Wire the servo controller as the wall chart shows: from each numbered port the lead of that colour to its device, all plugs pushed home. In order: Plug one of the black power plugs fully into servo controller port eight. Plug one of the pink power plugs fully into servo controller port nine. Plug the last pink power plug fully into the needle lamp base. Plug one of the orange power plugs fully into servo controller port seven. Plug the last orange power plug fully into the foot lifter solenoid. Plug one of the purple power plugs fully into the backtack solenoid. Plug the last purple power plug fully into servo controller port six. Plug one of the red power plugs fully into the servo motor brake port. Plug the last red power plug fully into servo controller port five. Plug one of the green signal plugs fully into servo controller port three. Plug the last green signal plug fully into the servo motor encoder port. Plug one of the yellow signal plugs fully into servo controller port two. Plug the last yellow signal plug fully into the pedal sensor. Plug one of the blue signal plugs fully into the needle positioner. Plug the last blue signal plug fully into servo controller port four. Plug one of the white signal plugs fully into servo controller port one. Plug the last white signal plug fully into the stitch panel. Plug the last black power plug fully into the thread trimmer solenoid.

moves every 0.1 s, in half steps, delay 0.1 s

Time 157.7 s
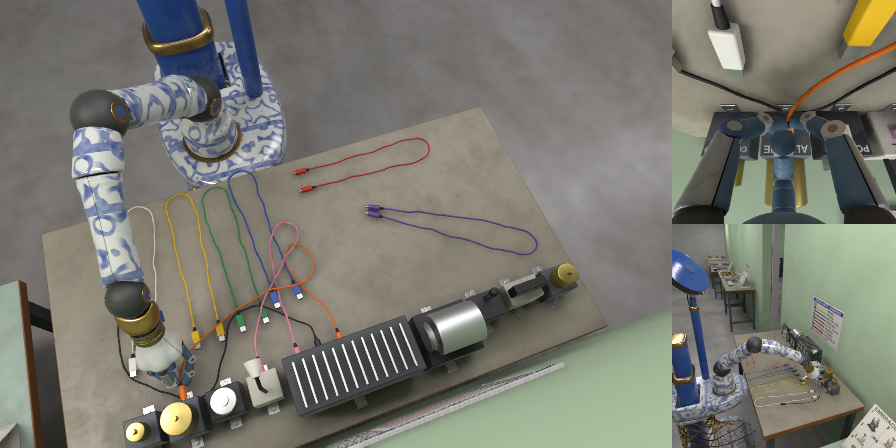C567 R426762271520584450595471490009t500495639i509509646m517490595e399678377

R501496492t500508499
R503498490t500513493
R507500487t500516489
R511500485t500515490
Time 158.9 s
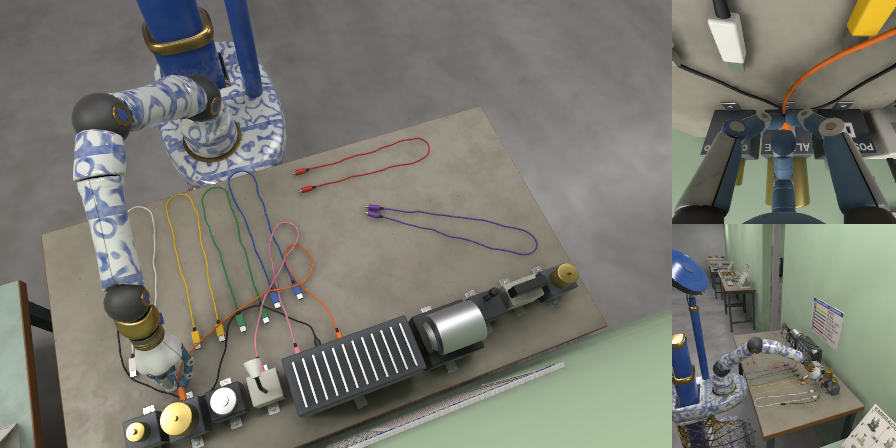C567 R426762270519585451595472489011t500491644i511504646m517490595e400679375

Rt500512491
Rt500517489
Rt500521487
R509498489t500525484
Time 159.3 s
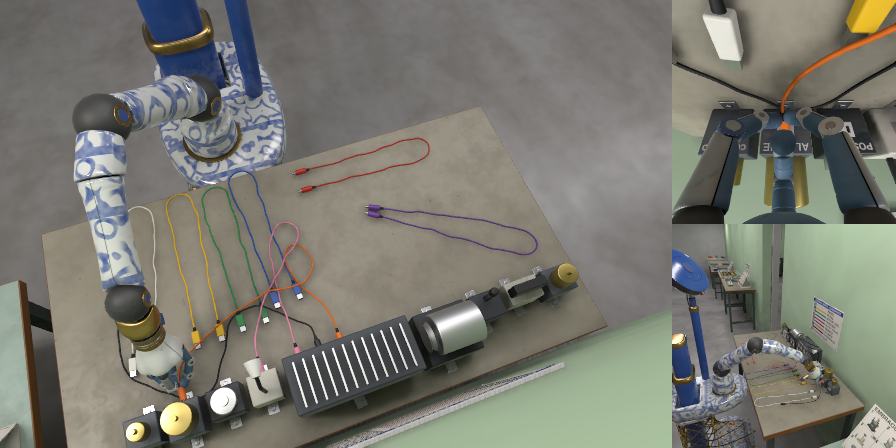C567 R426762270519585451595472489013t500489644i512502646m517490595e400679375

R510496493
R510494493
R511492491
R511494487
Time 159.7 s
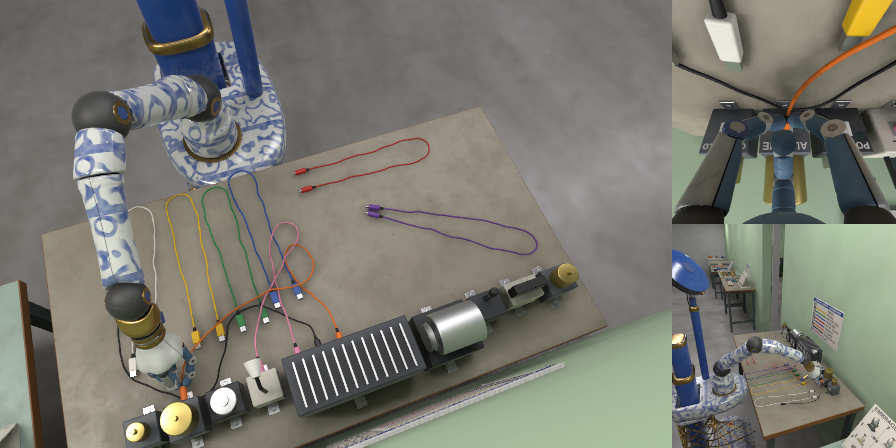C567 R426761270520585450595472490010t500494643i510508646m517490595e400678376

R511496483
R511500481
R511502481
hold
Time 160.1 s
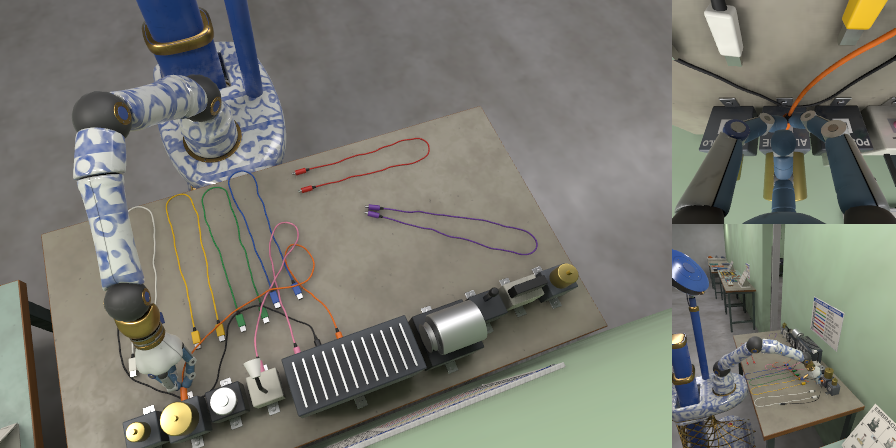C567 R427760269520584450595472490006t500500638i509508646m517490595e400678376

Rt500492506
hold
hold
hold
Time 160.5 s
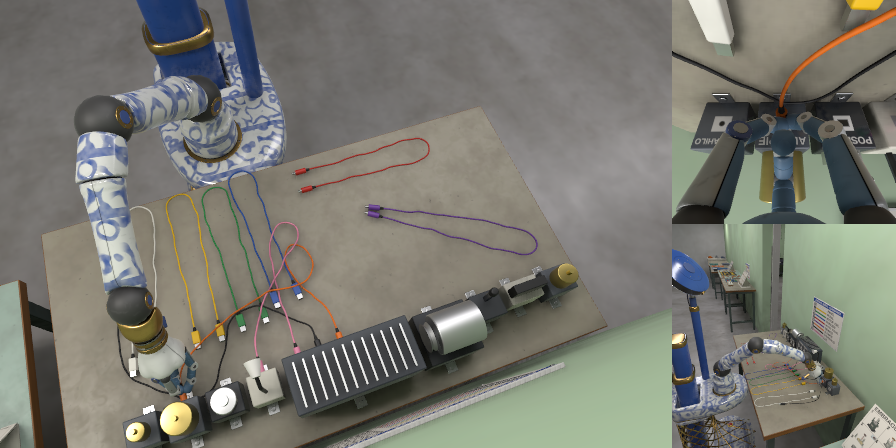C567 R428760268520584449595471490005t500497641i507506646m517490595e401679375

Rt500496502i496496497
R500502500t500482502i514507500
hold
Rt500482501i515508501
Rt500482499i514508502
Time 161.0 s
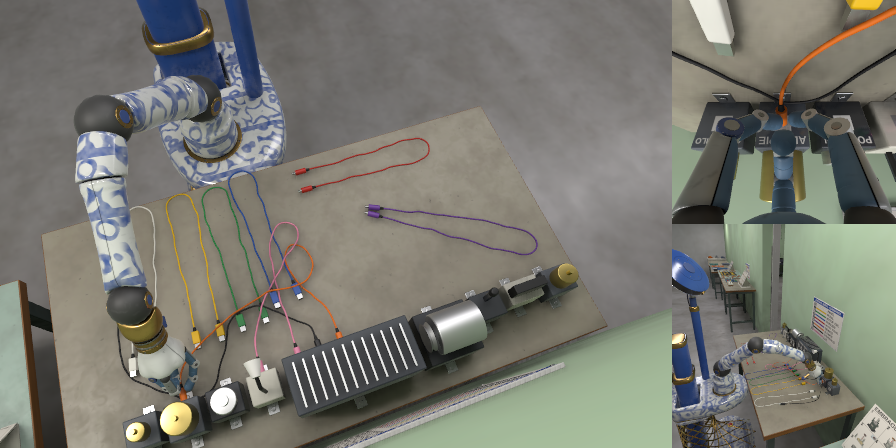C567 R428760268520584449595471490019t500485642i515509645m517490595e401679375

Rt500496497
Rt500504499
Rt500508500i503501500
Rt500505501
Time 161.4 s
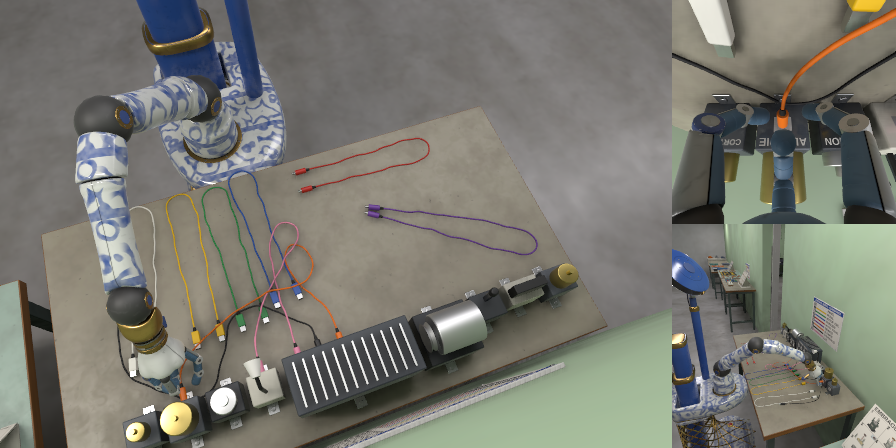C567 R428761268520584449595471490036t500475640i528517647m517490595e401679375

hold
hold
hold
R498490504
R497480508
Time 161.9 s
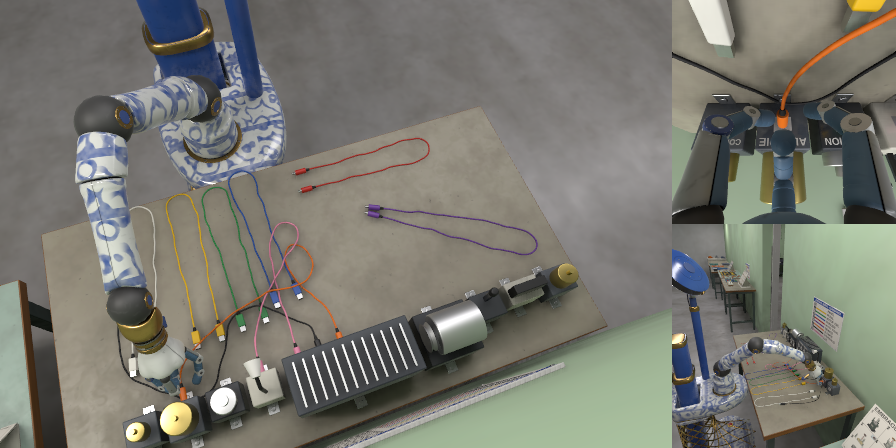C567 R428761268520584449595471490034t500480641i529517647m517490595e401679375

R492466521
R488456533
R482450548
R478452558
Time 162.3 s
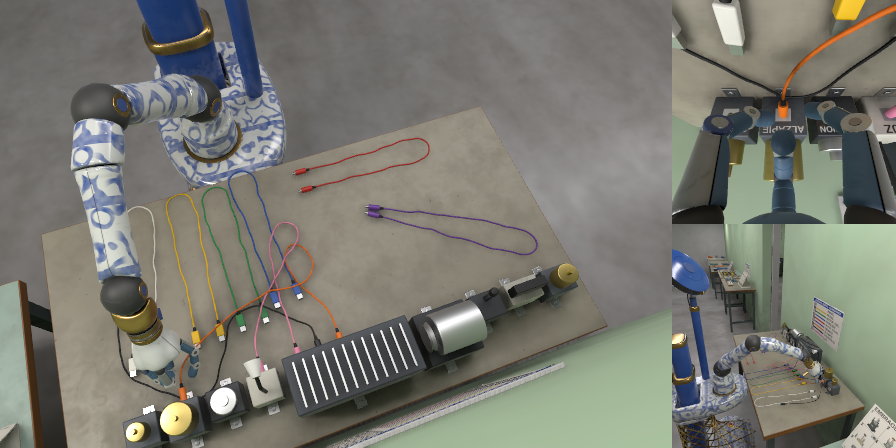C567 R427754272520584449595471490034t500480641i529517647m517490595e400675380

R478462560
R480474554
R485488537
R492496521
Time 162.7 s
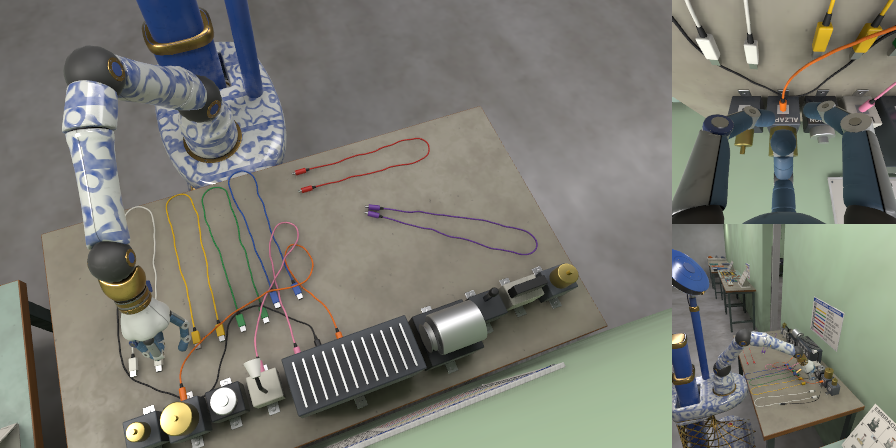C567 R422746284520583449595471490034t500480641i529517647m517490595e399666392

R497500508
hold
hold
hold
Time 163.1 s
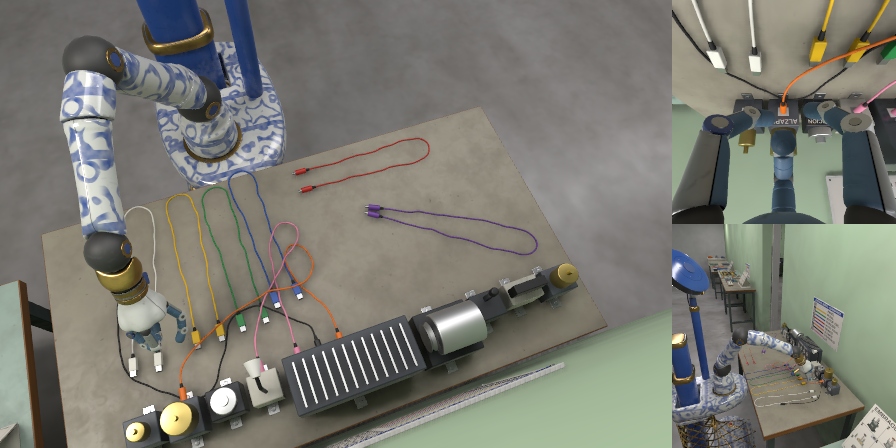C567 R421745287520584449595471490034t500480641i530517647m517490595e398665395

R506508477
R513520453
R518534443
R518540446
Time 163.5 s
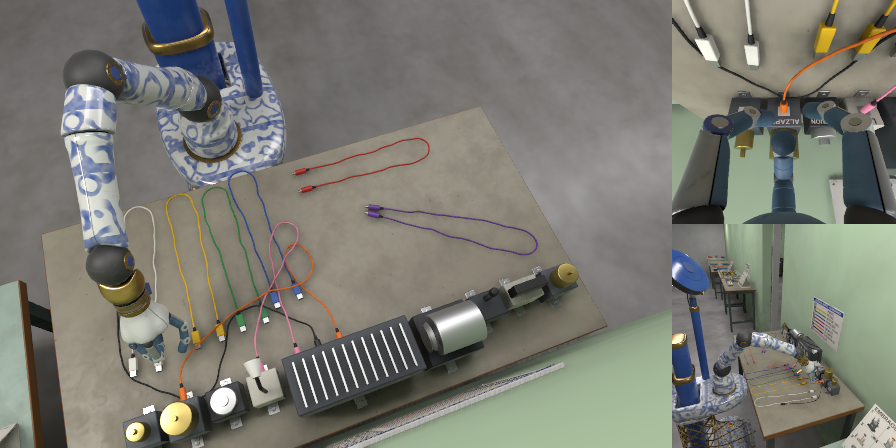C567 R423748280520584450595471490034t500480641i530517647m517490595e398668390

R515544455
R513548461
R510540473
R507532485
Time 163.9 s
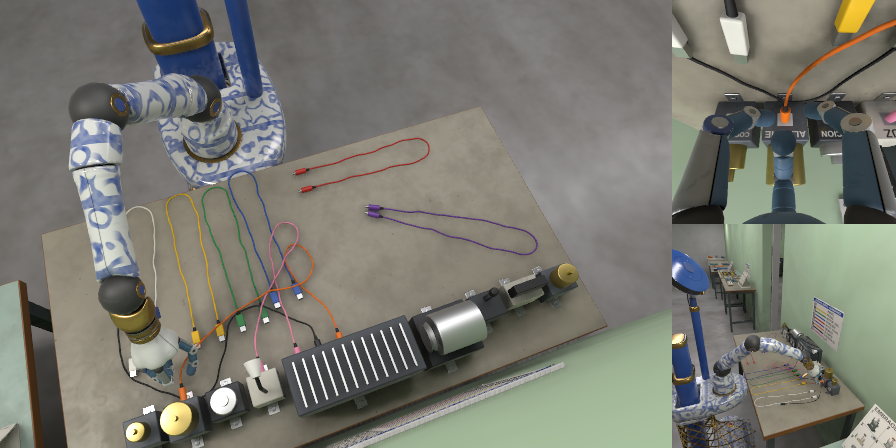C567 R426758271520584450595471490034t500480641i530517647m517490595e399676379

R502516494
hold
R500500500
hold
hold
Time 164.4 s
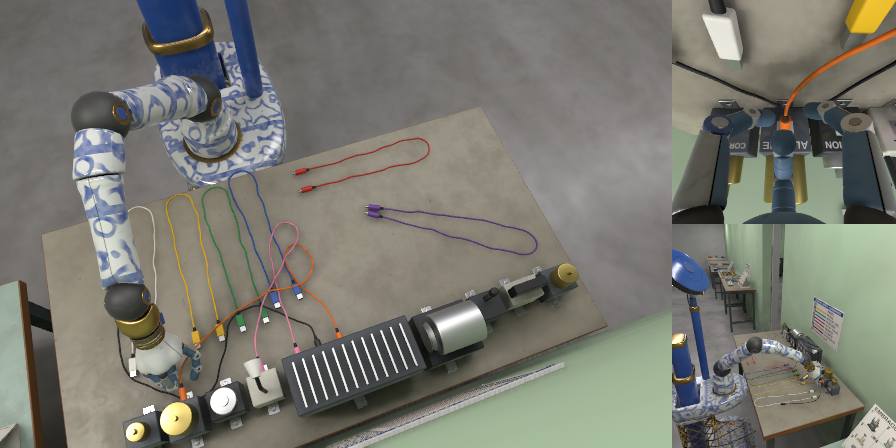C567 R427761270520584449595471490034t500480641i530517647m517490595e400678376

hold
R500502500
R500504500
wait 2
R500500500
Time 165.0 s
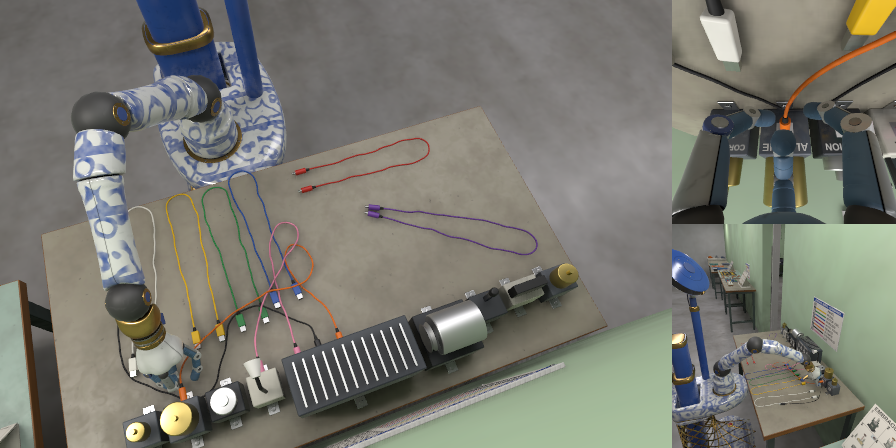C567 R427762270520584449595471490034t500480641i530517647m517490595e400678376

hold
Rt500511500i492496500
Rt500516500i485492500
Rt500513500i483490498
Rt500506501i482489495
Rt500506497i482489493
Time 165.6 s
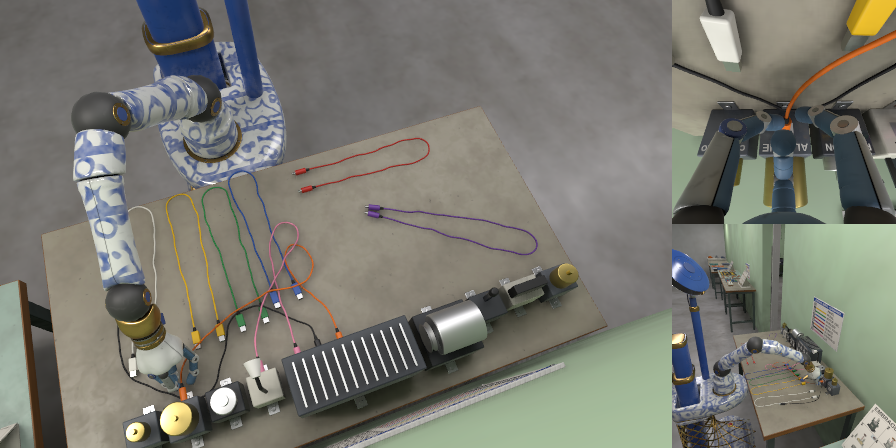C567 R426762270520584449595471490016t500493642i517510647m517490595e400678376

Rt500510492i481489491
Rt500509493i480488489
Rt500509493i481488488
Rt500509492
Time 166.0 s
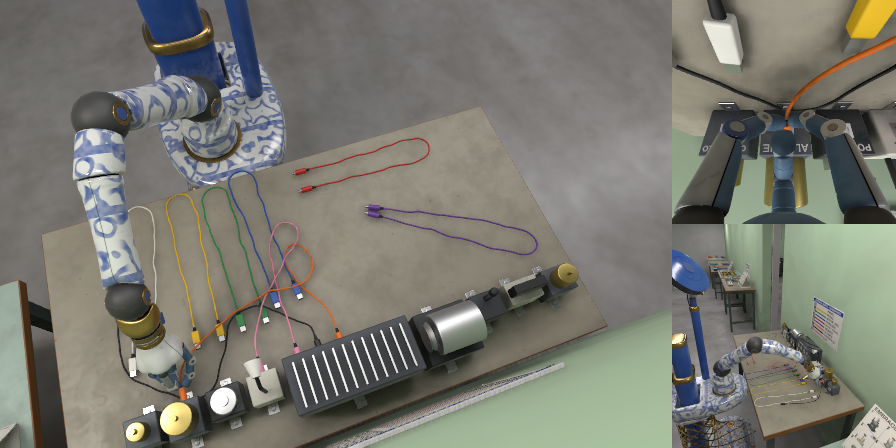C567 R426762270520584450595471490010t500494642i510507646m517490595e400678376

Rt500511491
Rt500513490
hold
hold
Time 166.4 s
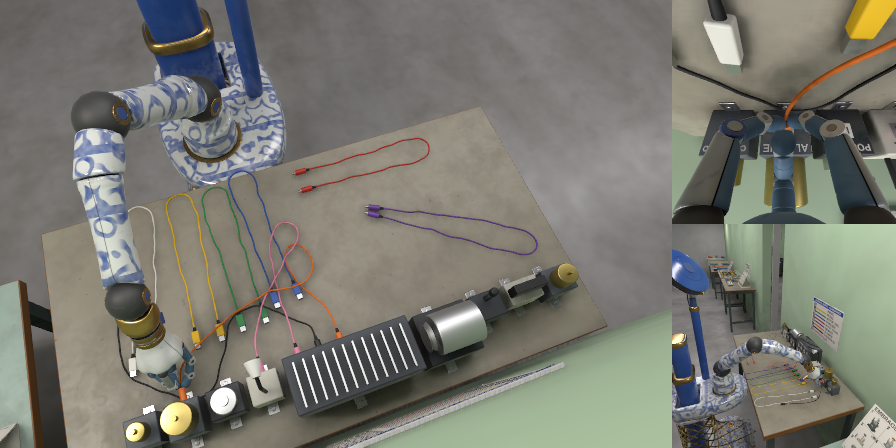C567 R426762270520584450595471490009t500494640i509507646m517490595e400678376

R502498498
R500496498
R502496494
R503498492
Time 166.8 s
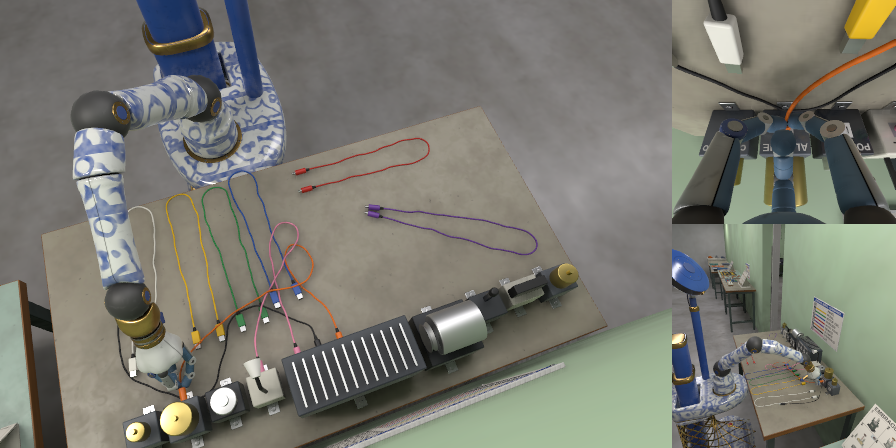C567 R426762270520584450595471490009t500494640i509508646m517490595e400678376

R507498489
R507498489
R509498487t500502502
R511500485t500506499
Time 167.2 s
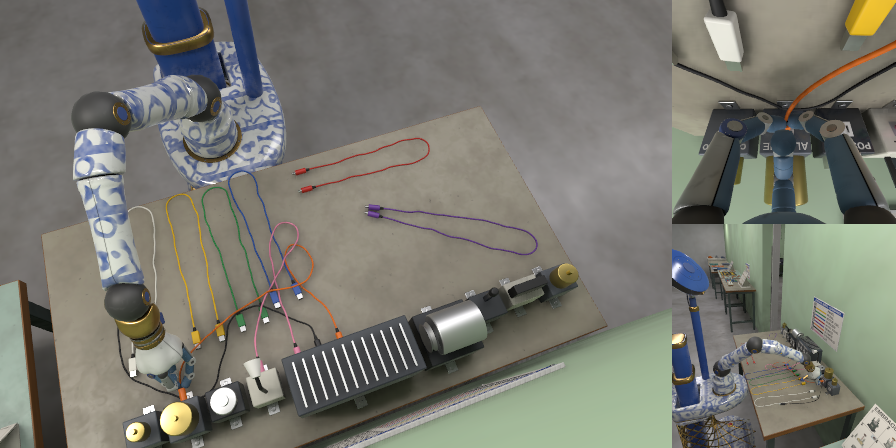C567 R426762270520584450595472490009t500494640i509507646m517490595e400679376

R511500485t500511495
R509502487t500519488
Rt500522486
Rt500523484
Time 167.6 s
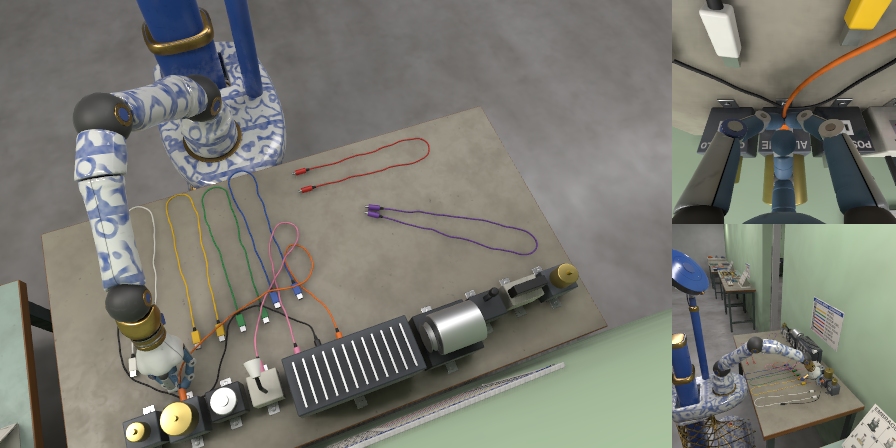C567 R427761270520584450595472490010t500491643i509505645m517490595e401679375

hold
hold
Rt500493500i499499497
Rt500483499i512506499
Rt500481500i512506498
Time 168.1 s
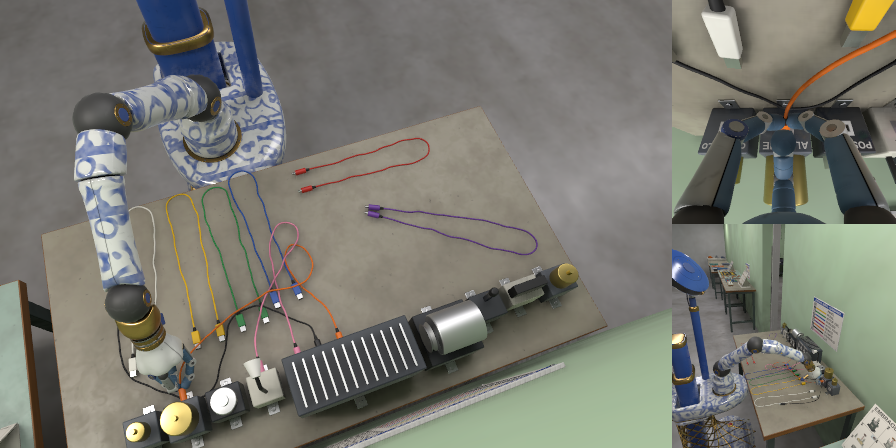C567 R427761270519584450595472489011t500491643i509506645m517490595e401679375

Rt500482499i511508498
Rt500494498i517510501
R500500500t500504499i511506503
Rt500509500
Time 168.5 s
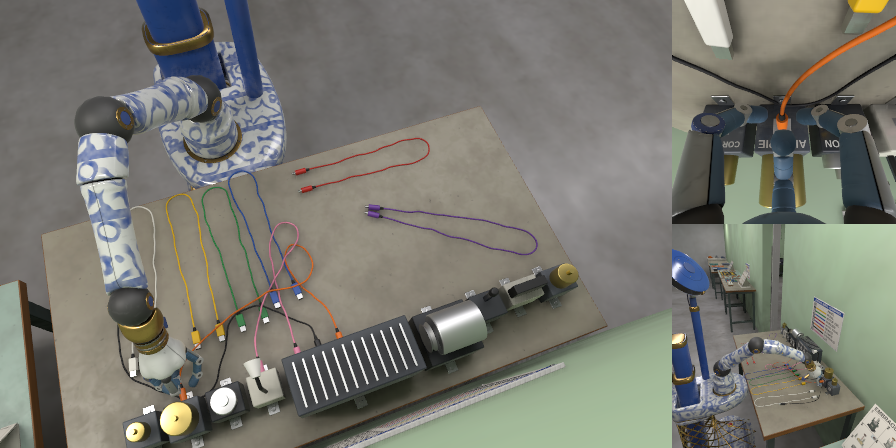C567 R428761268520584449595471490036t500470642i523514643m517490595e401679374

Ri501500502
hold
hold
R498490504t500501500
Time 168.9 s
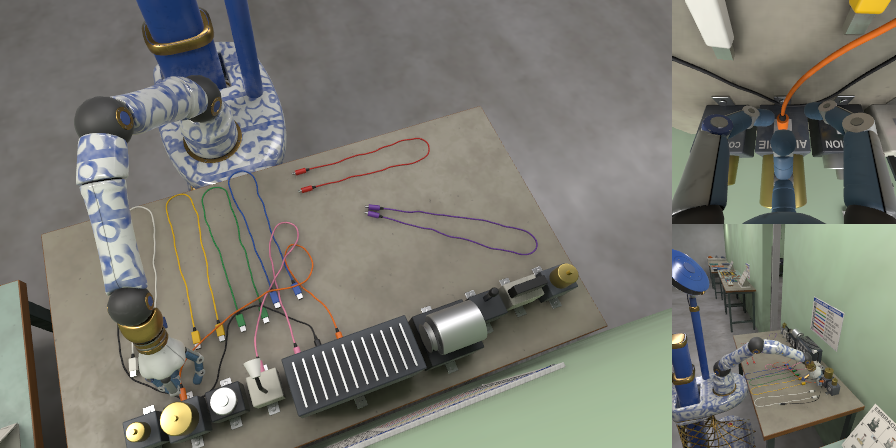C567 R428762268520584449595471490035t500479642i530517646m517490595e401680374

R497480510
R494464521
R488452531
R482448548
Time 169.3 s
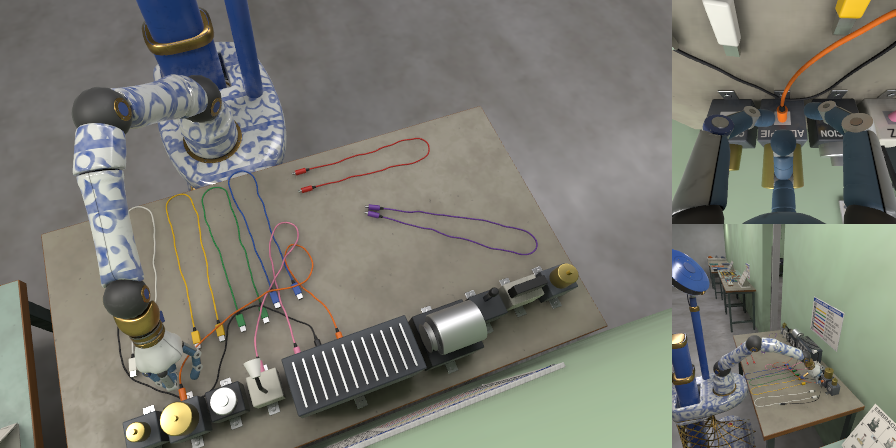C567 R427756271520584449595471490034t500480641i530517646m517490595e401677377

R478450560
R476460560
R480472554
R487486537
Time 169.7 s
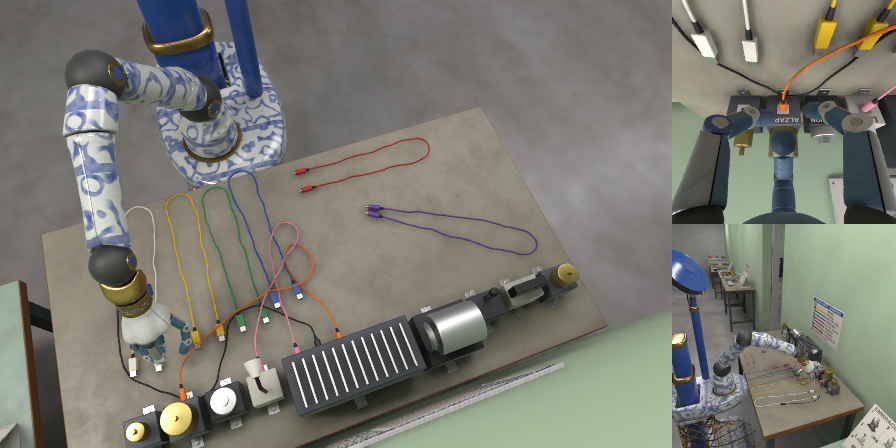C567 R422747283520583449595471490034t500480642i530517646m517490595e399668390

R492496523
hold
hold
hold
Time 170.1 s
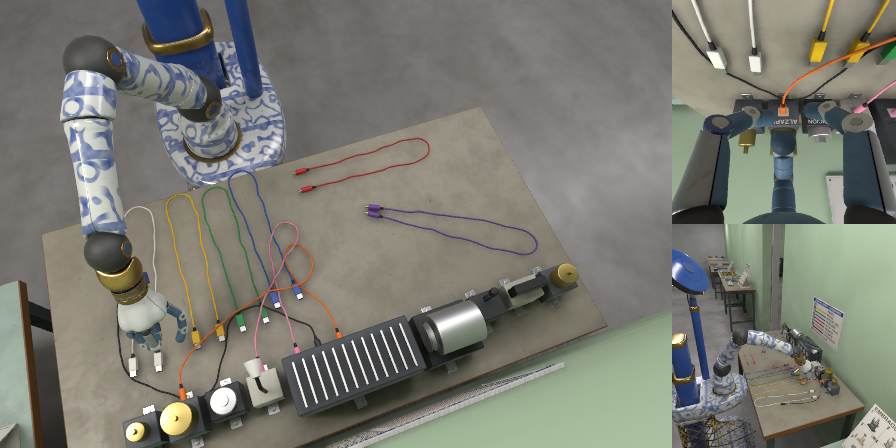C567 R421745287520584449595471490034t500480642i530517646m517490595e399665395

B500501500
B500507500
B500515500
B500524501
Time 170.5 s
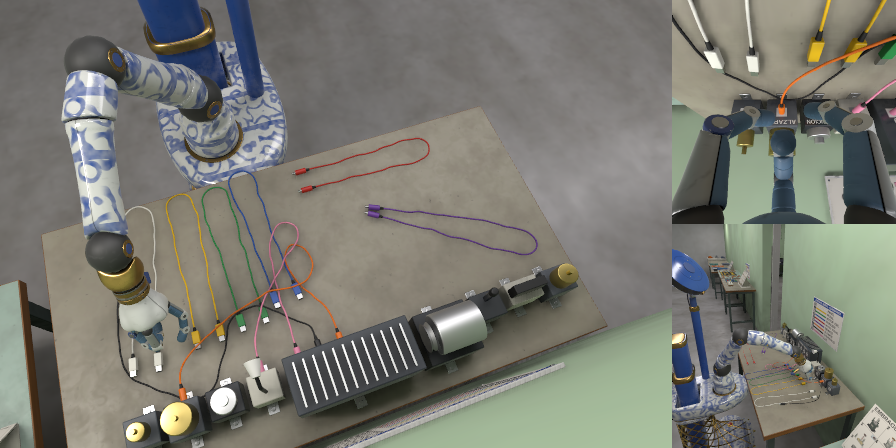C567 R422746287520584449595471490034t500480642i530517646m517490595e400665395

B500531501
B499537501
B499543501
B500549501
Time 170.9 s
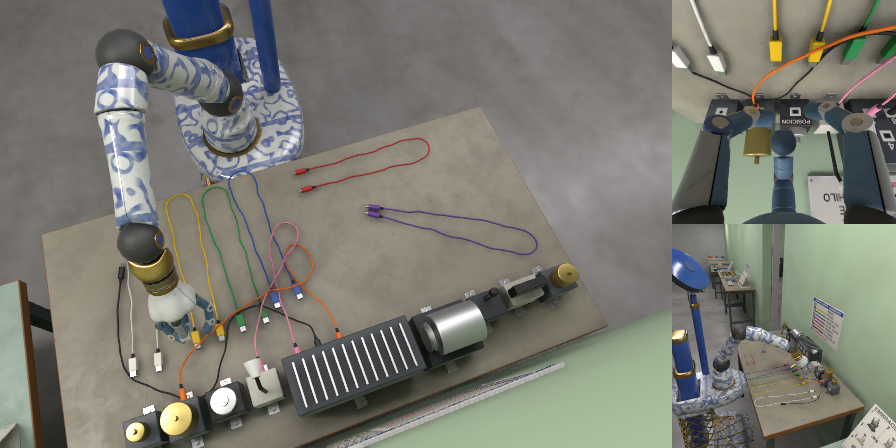C567 R436746292520584449595471490034t500480642i530517646m517490595e411665399

B500554501
B500557501
B499558501
R500500500 B499557501
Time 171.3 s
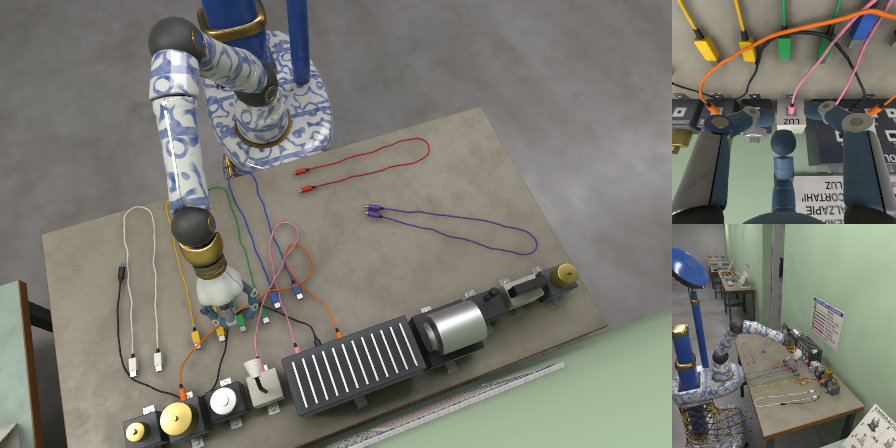C567 R456745299520584449595471491034t500480642i530517646m517490595e433665407

B499556501
B500556502
B500553502
B500548501
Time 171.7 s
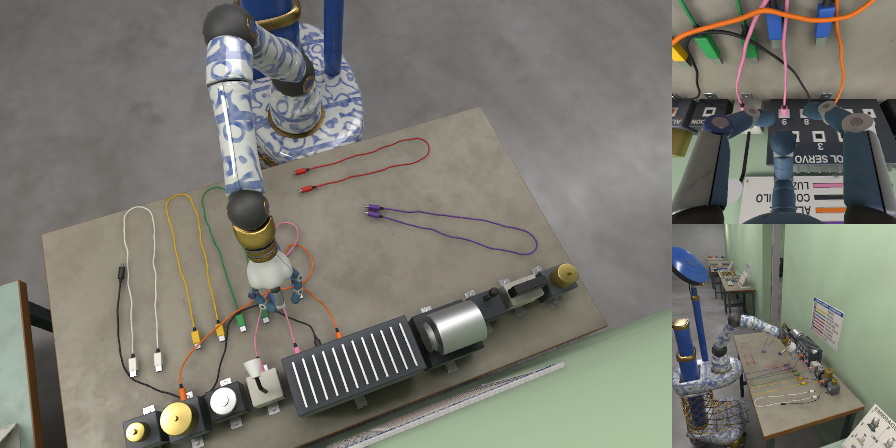C567 R482745308521584449595471491034t500480642i530517646m517490595e456665415

B499542500
B499536501
B500529501
B500521500
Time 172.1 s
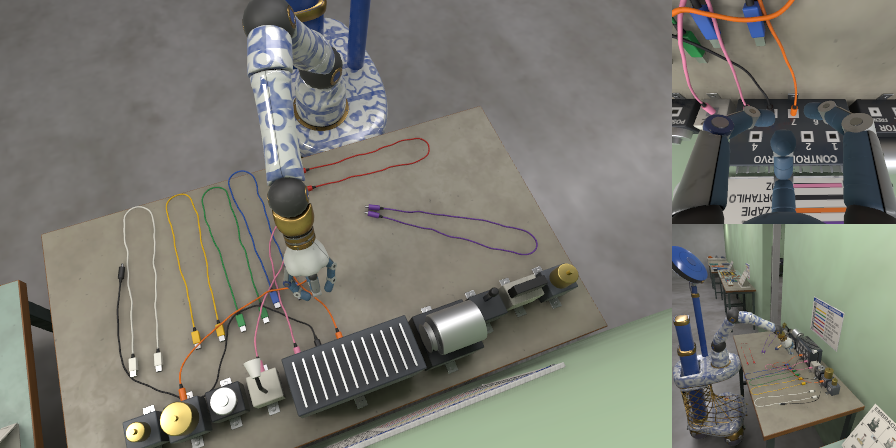C567 R498745315521584450595471491034t500480642i530517646m517490595e473665422

B500513500
hold
hold
hold
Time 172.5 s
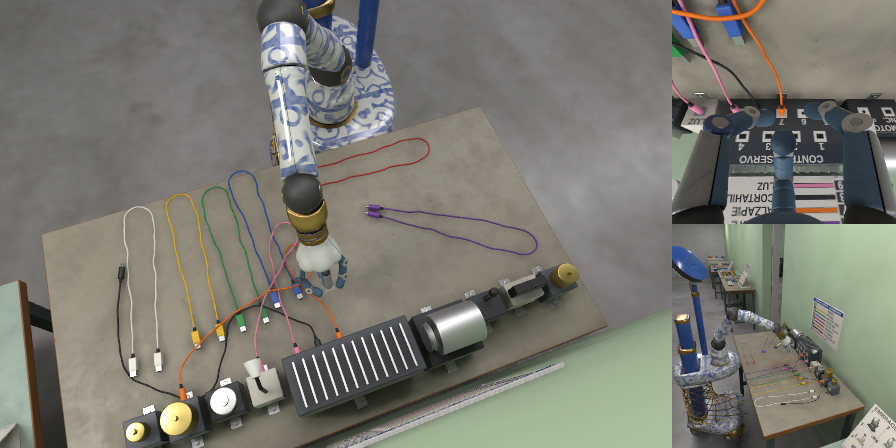C567 R503746316521584450595471491034t500480642i530517646m517490595e479665424

hold
hold
hold
R503496512500508500500t500502495i487492487m489507520
R506494526500516500500t500497491i490494486m467520535
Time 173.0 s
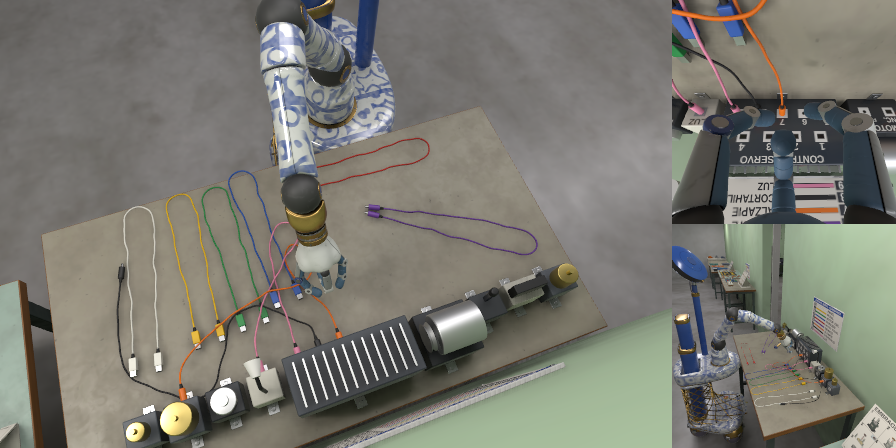C567 R503746316521584450595471491034t500480642i530517646m517490595e479665424

R513496535500526500500
R517500537500534500500m473516519
R521500535500536500500
R521500535502536500500
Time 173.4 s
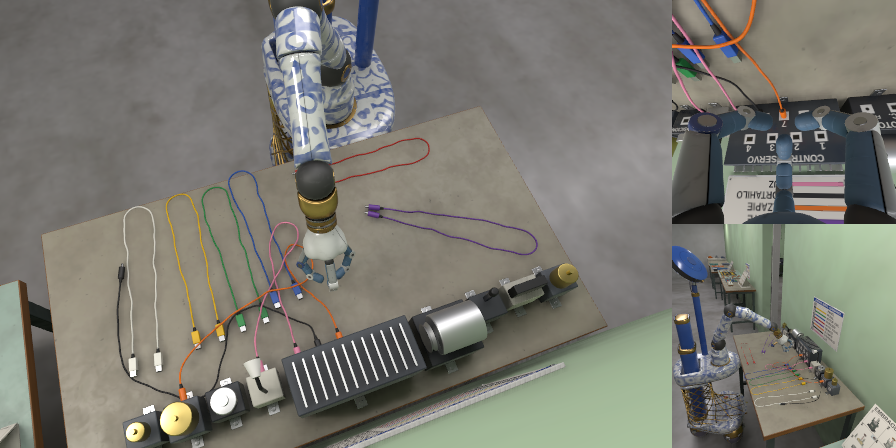C567 R505745322512584447592471475024t500477633i519511633m487508629e487660430

R520502533502536502500
R522504532500536502500
R522504532500536500500
R520506531500536500500
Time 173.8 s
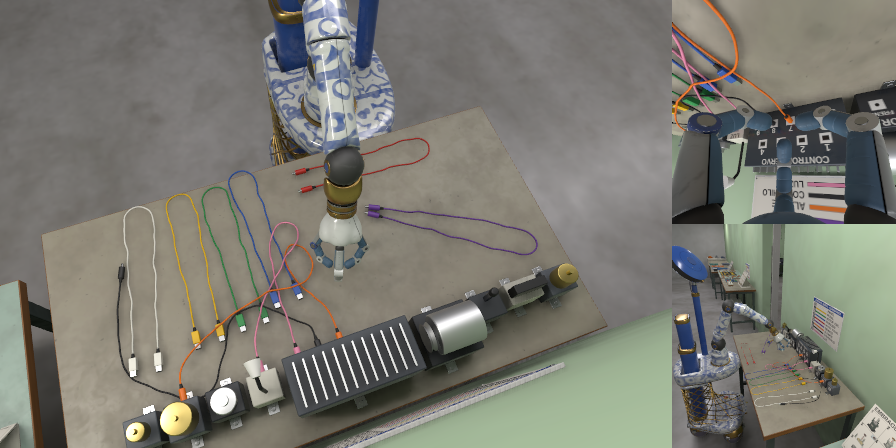C567 R509746329497584446583471451030t500477633i520511632m480512633e498657436

R520506531502538500500
R522506530502538500500
R522506530500538500500
R522506530500536500500
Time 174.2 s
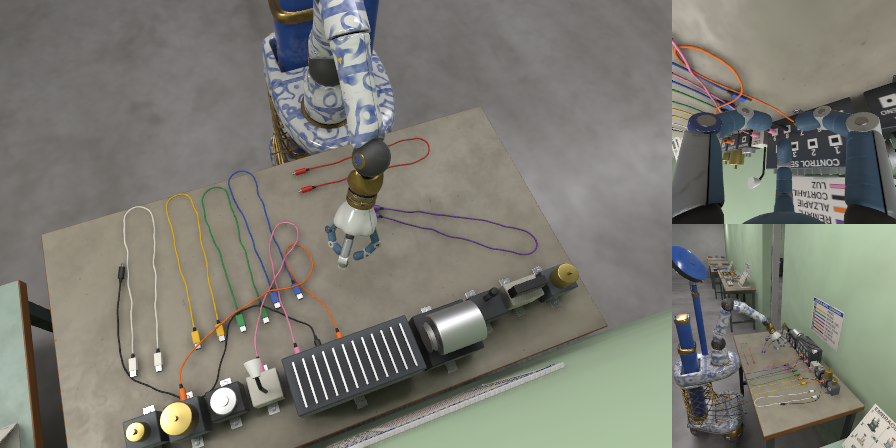C567 R513747336483584449567472431030t500477633i520511632m480512633e504656438

R520508531500536500500
R520508531500538502500
R522508528502536500500
R522508528502536500500
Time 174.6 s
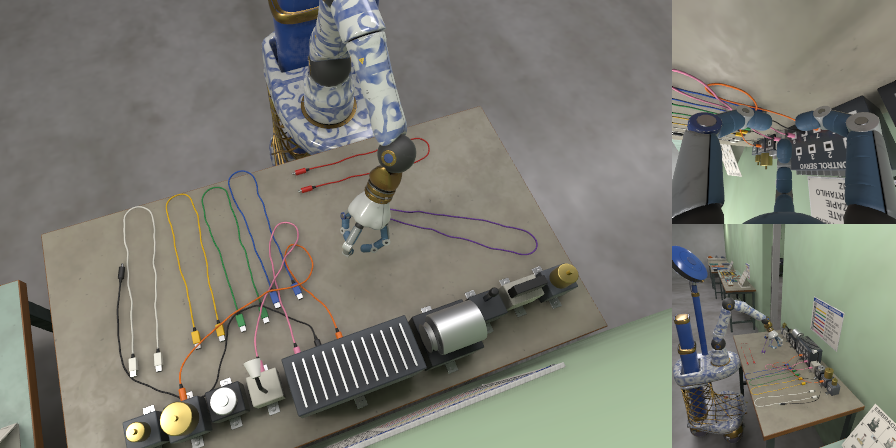C567 R517749343469584455546471416030t500477633i520511632m480512633e508656437

R522510530502536500500
R522510530500536500500
R520510531500536500500
R522510530502536500500
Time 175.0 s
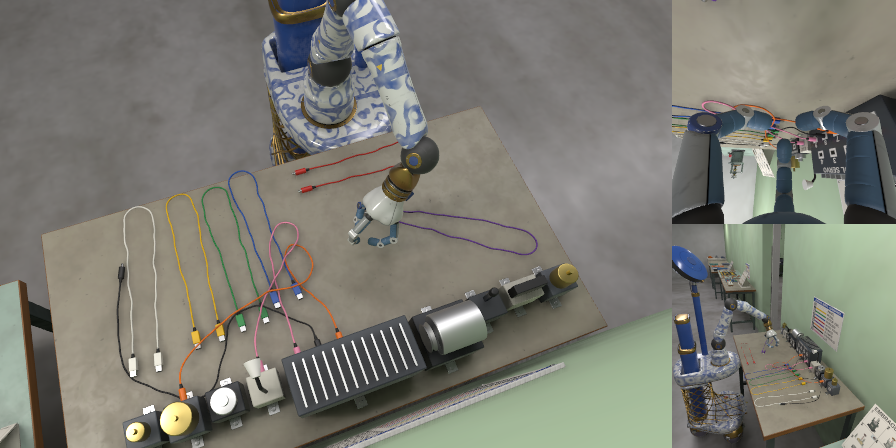C567 R521750350459584465522472407030t500477633i520511632m480512633e512658434

R522512528502536500500
R520512529502536500500
R520512531500536500500
R520512531500536500500
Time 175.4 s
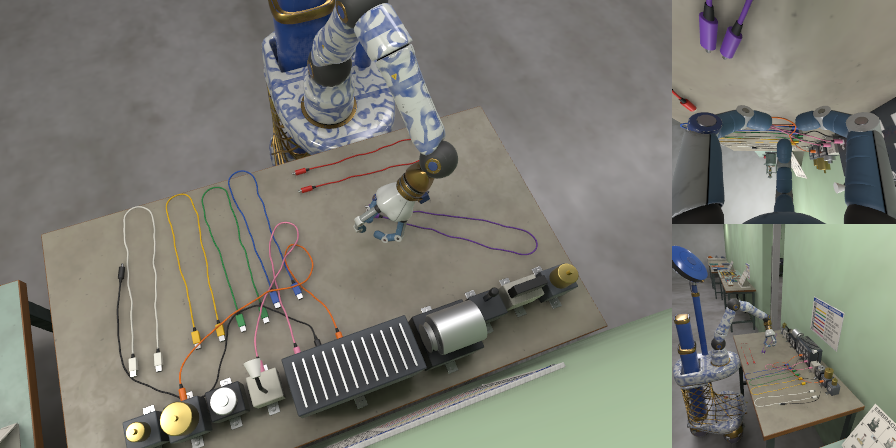C567 R526753357451584478496473404030t500477633i520511632m480512633e516660430

R520514531502536500500
R520516529502536500500
R520516529502536500500
R518518531502536500500
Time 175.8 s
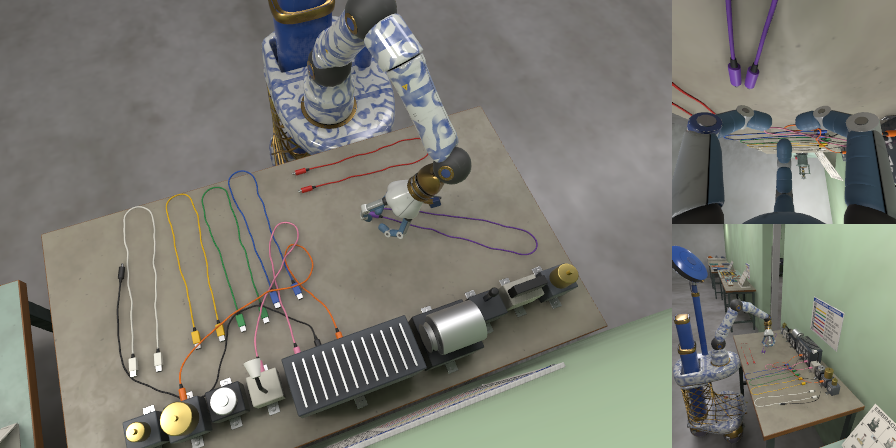C567 R530756364447584492471473408030t500477633i520511632m480512633e520663426

R516524531500536500500
R514526529500536500500
R508528523502526500500
R501526516502516500500
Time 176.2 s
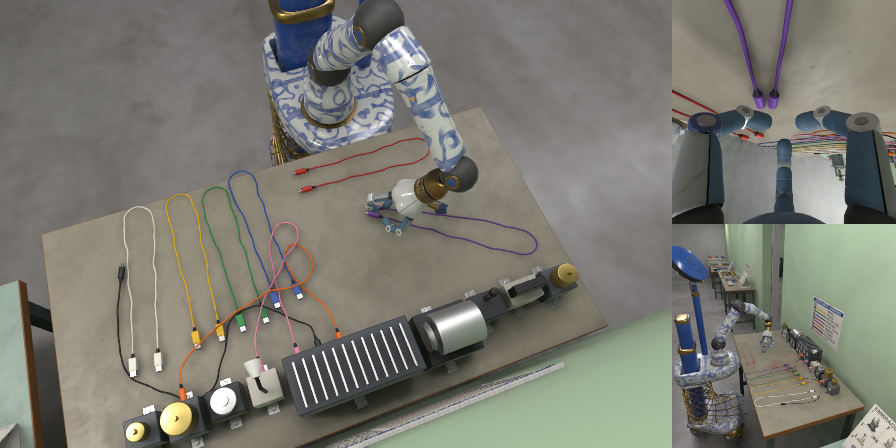C567 R534761371446584506448473419030t500477633i520511632m480512633e524666422

R499516508500508498500
hold
R500498500500500500500
hold
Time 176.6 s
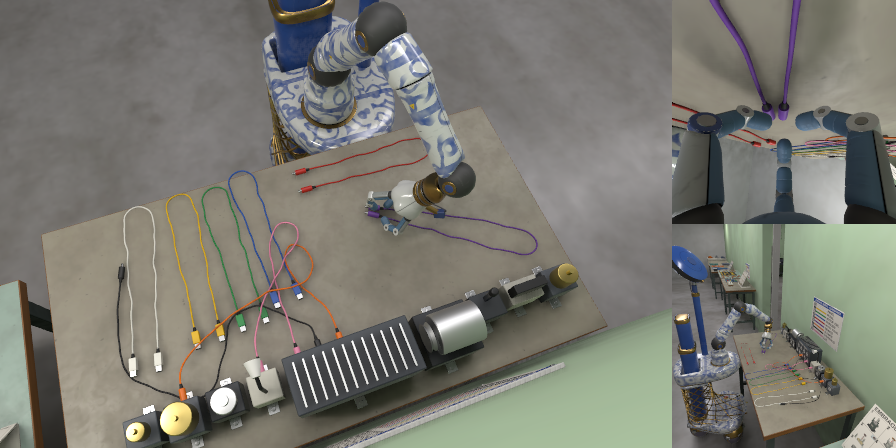C567 R534764373447584510442473423030t500477633i520511632m480512633e525667421

R500500500
Rm510494503
Rm511493503
Rm518489485
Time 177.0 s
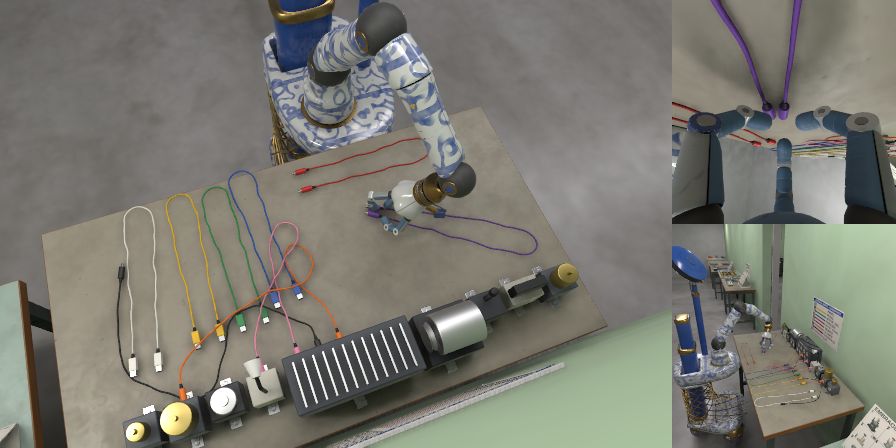C567 R534764373447584511442473423029t500477633i520511632m482511634e525667421

Rm519489483
Rm517490482
Rm514492480
Rm512493479
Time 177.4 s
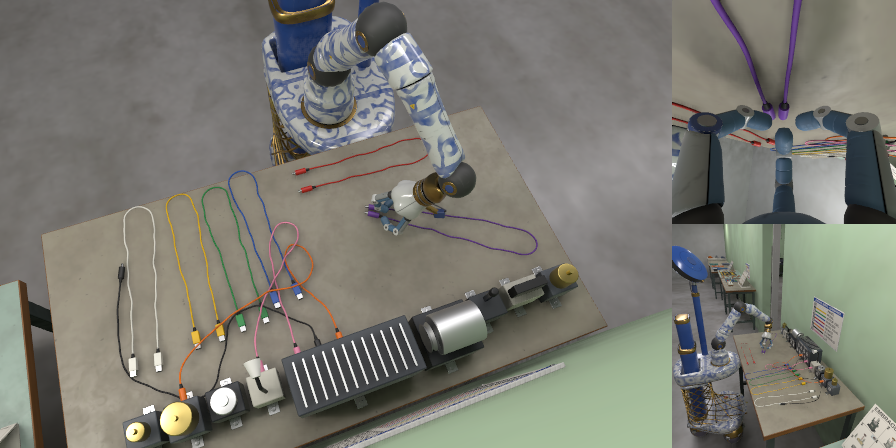C567 R534764373447584511442473423017t500477633i520511632m504498620e525667421

Rm510494481
hold
hold
hold
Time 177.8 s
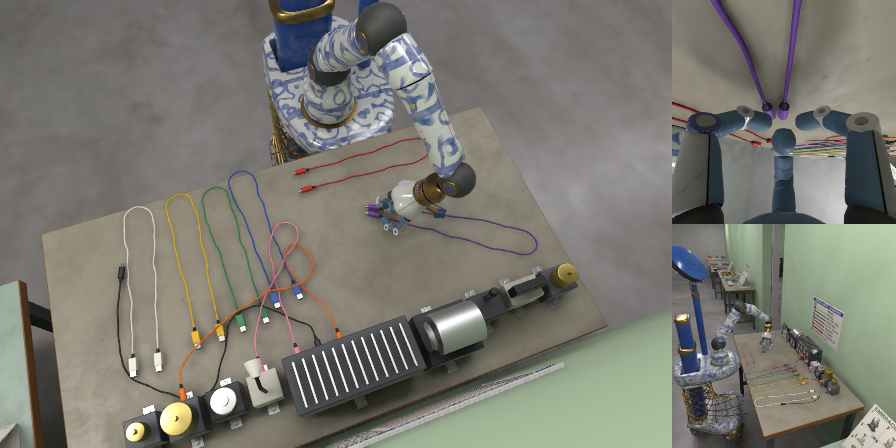C567 R534764373447584511442473423028t500477633i520511632m517490597e525667421

Rt500501504i492496504m500500499
Rt500514509i501501507
Rt500517505i504502507
Rt500521499i509505507
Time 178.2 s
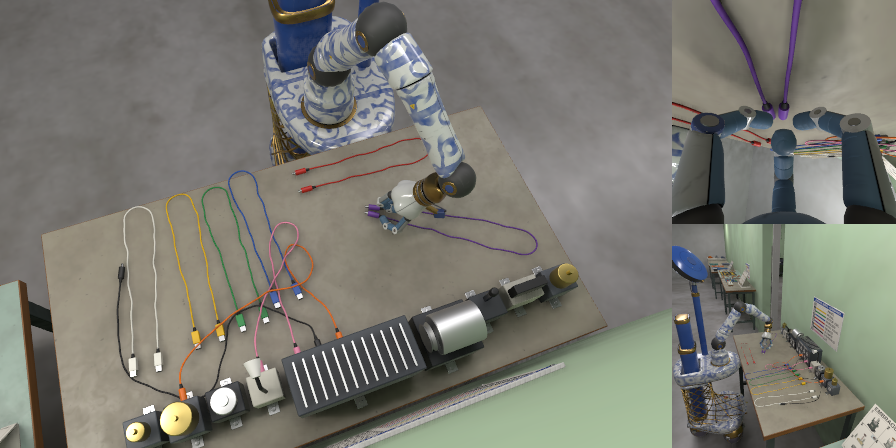C567 R534764373447584511442473423024t500480638i517510637m518490595e525667421

Rt500517496i508505506
Ri507504505
Rt500505499i505503503
Rt500501500
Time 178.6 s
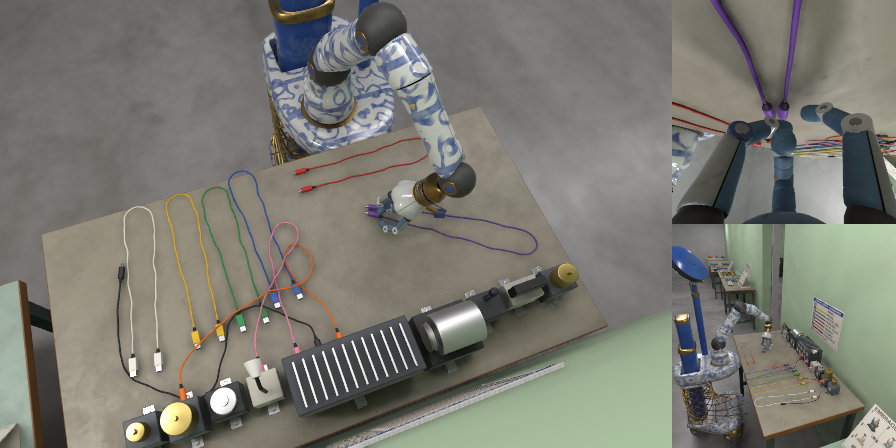C567 R534764373447584511442473423021t500504637i527516645m518490595e525667421

hold
hold
R501492508500492500500
R499486516500482500500
R500486524500474500500
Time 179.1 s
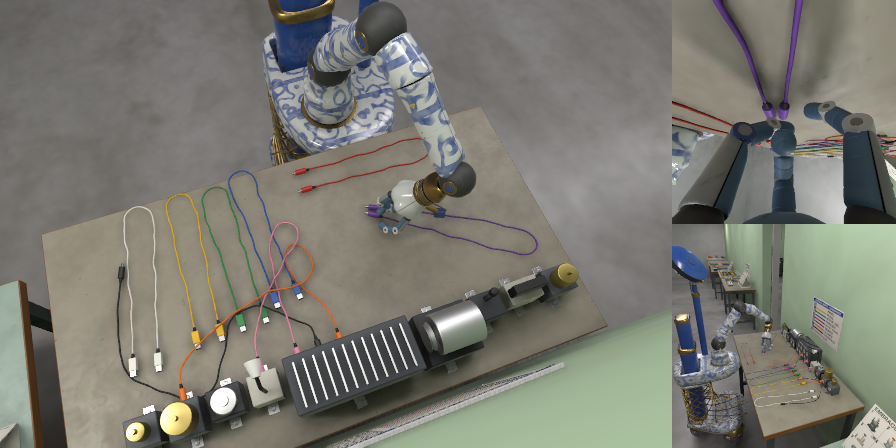C567 R534764373447584509444473422024t500505637i529517646m518490595e524666422

R500490526500470500500
R500494526500468500500
R500496526500468500500
R500502522500476500500
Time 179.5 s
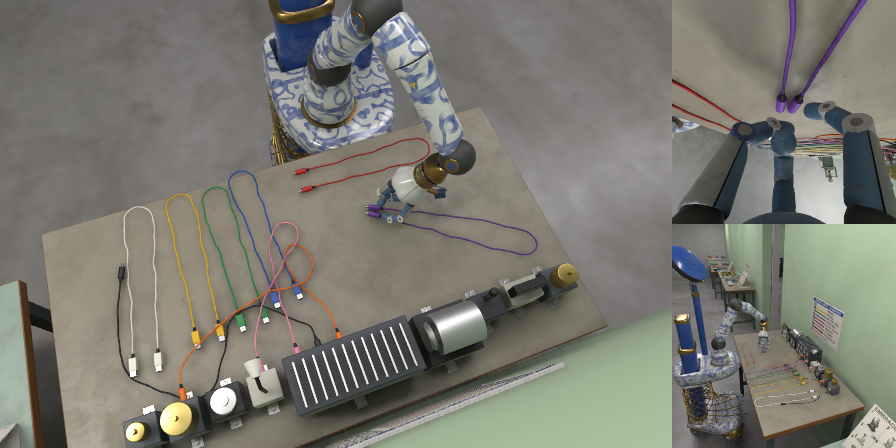C567 R534761378446584498461473412024t500505637i530517646m518490595e522662429

R501508514500484500500
R502516506
R500522502
R500522500
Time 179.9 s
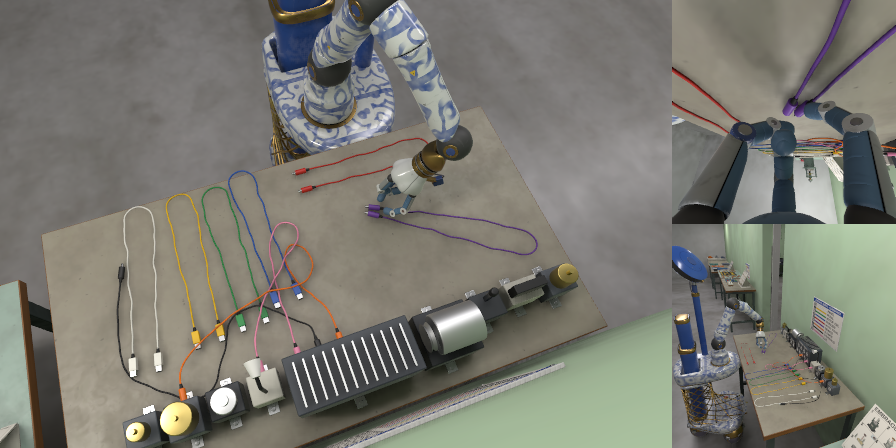C567 R534763381447584490473473408024t500505637i530517646m518490595e521660433

R498516500
R492508507
R487502511
R485500513
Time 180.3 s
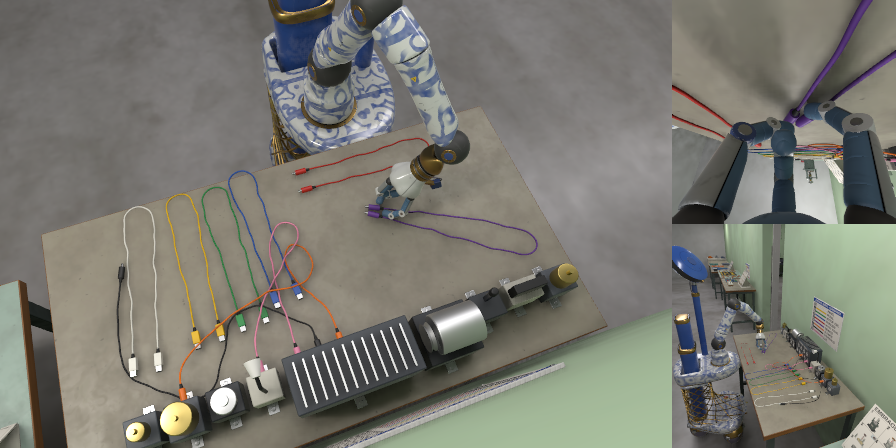C567 R533767382447584491473473408024t500505637i529517646m518490595e522661431

R485500515
R489500519
R492500525i500499501
R494500525i500498501
